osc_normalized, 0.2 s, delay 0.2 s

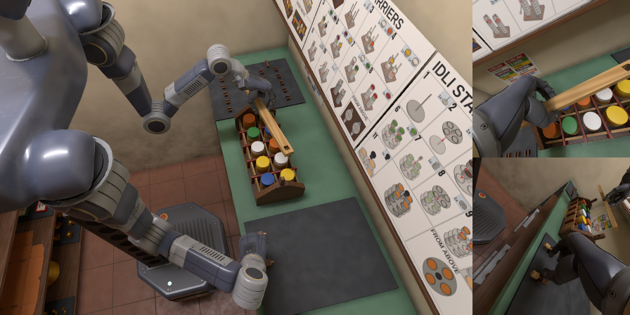R 355 -289 67, 25 -1 -97, 2 100 0, 15, tips 15 25 125, 16 68 126, 6 43 74, -10 40 66, -21 39 59. L 492 138 204, 2 -23 -97, -98 -17 2, 25, tips 15 -27 124, 24 -67 125, 6 -67 125, -10 -42 56, -22 -42 51. Base. Camera 308 -485 944, 6 52 -85, 97 -22 -6

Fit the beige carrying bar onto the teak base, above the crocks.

[0.001, -0.002, -0.001, 0.000, 0.000, 0.000, 0.68, 0.000, 0.000, 0.000, 0.000, 0.000, 0.000, 0.000, 0.000, 0.000, 0.000, 0.000, 0.000, 0.000, 0.000, 0.000, -0.002, -0.143, -0.058, 0.013, -0.003, -0.084, 0.78, 0.000, 0.000, 0.000, 0.000, 0.000, 0.000, 0.000, 0.000, 0.000, 0.000, 0.000, 0.000, 0.000, 0.000, 0.000, 0.000, 0.000, 0.000]
